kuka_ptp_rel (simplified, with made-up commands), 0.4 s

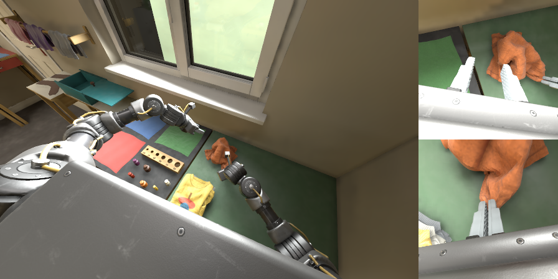R joints 16 -1 -51 89 -11 -74 18, 457 66 57, 38 24 -89, 70 -70 11, 3. L joints 42 50 -49 105 -56 -26 82, 569 269 207, 49 -37 -79, -57 -82 4, 44. Torso joints 899. Base. Head 22 53. Camera 119 28 787, 56 23 -80, 38 -93 0

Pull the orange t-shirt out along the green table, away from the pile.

R: PTP_REL {A1 0.00, A2 0.11, A3 -0.24, A4 0.19, A5 0.07, A6 -0.27, A7 -0.03}
R: GRIP(5.6)
L: PTP_REL {A1 0.01, A2 0.00, A3 -0.01, A4 0.05, A5 -0.02, A6 -0.04, A7 0.05}
